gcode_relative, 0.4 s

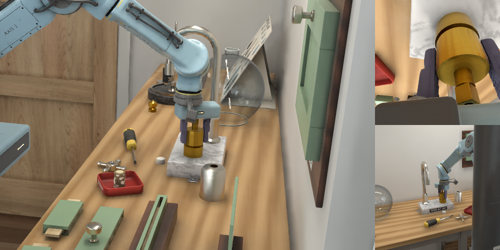R 654 8 926, 0 0 -100, 91 42 0, 44. Base. Camera 791 -1356 1415, -9 94 -32, 99 12 6

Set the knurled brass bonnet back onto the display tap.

G91 G1 X-0.1 Y17.1 Z-1.2 A-0.1 B0.1 C-46.3 S34.4
